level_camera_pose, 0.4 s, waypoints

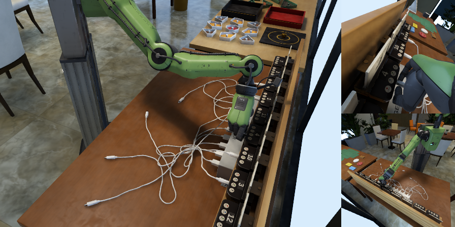R 239 619 613, 16 99 2, -51 10 -85, 5, tips 16 34 106, 18 61 109, 6 45 63, -10 43 55. Base. Camera 1536, 0 65 76, 100 -1 0
R560655403516599502449510415005t500500500i500500500m500500500r500500500 B500500500

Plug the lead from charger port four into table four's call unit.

R557649405513599501449508414006t500499499i500501499m500499501
